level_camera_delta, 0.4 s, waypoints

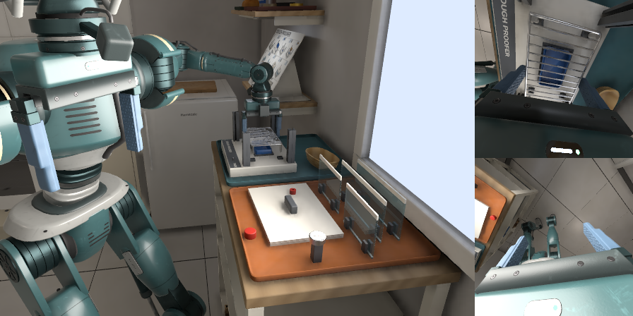R -167 159 370, 0 100 0, -49 0 -87, 110. L 76 406 1126, 0 100 0, 99 0 14, 103. Base. Camera 501, -1 40 92, 100 2 0

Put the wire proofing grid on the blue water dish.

R500500500 L500510500500500500494 B500499500
